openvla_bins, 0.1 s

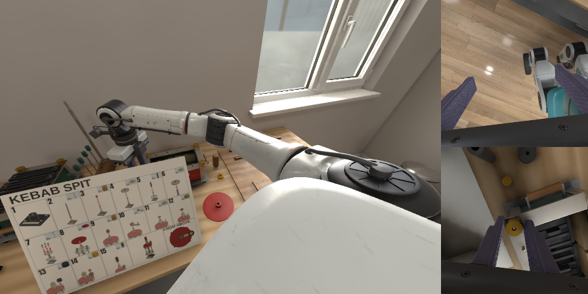R -294 111 565, -1 79 61, 15 -61 78, 33. L -312 275 -37, 0 79 61, 61 -48 62, 128. Base. Head -52 38. Camera 560, 0 -79 -61

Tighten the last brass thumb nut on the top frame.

128 128 128 128 93 101 66 128 128 128 128 128 128 255 128 128 128 128 128
